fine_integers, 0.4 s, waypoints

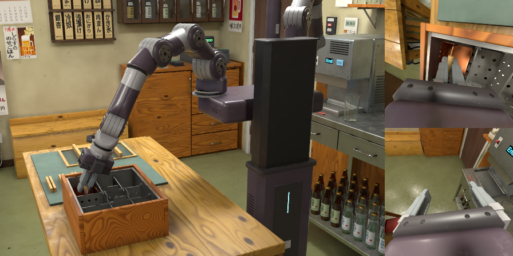R 370 -446 1180, 84 -22 -50, -11 -96 24, 94. L -98 702 909, 16 42 -89, 0 -90 -43, 11. Base. Camera -1387 914 1464, 88 -40 -28, -41 -91 0
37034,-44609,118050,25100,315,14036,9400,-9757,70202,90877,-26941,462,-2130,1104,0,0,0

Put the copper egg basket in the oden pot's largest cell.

37027,-44587,118064,25096,315,14039,9400,-9697,70208,90869,-26930,458,-2154,3004,17,5,0
